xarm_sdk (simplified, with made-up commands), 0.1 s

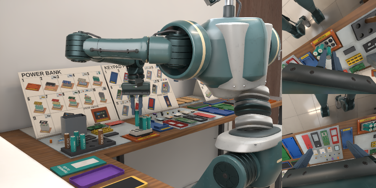R 347 -140 217, 0 0 -100, 0 100 0, 110. L 360 137 103, 0 -1 -100, 71 71 0, 17. Base. Camera -625 949 402, 75 -64 -17, -65 -76 -2
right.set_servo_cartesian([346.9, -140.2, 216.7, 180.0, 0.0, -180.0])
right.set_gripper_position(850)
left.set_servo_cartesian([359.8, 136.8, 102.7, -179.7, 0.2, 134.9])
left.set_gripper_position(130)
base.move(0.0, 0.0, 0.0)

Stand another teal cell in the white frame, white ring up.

right.set_servo_cartesian([346.9, -140.0, 216.7, 180.0, 0.0, -180.0])
left.set_servo_cartesian([359.8, 136.8, 98.2, -179.7, 0.2, 134.9])
left.set_gripper_position(0)
base.move(0.1, 0.0, 0.0)
